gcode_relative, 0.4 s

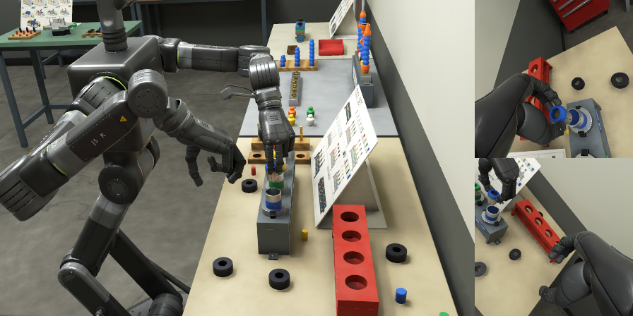R 333 -451 341, 0 0 -100, 94 34 0, 48, tips 15 15 124, 24 78 125, 6 79 126, -10 41 66, -21 39 60. L 419 -195 230, 0 0 -100, -33 94 0, 24, tips 15 -26 124, 24 -66 126, 5 -65 125, -11 -43 56, -22 -42 51. Base. Camera 531 -1297 832, -16 87 -46, 99 14 -7

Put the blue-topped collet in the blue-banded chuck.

T1 G91 G1 X0.2 Y0.4 Z0.1 A0.0 B0.0 C0.0 S48.2
T2 G91 G1 X2.4 Y-4.8 Z-14.7 A0.0 B0.0 C0.0 S9.8
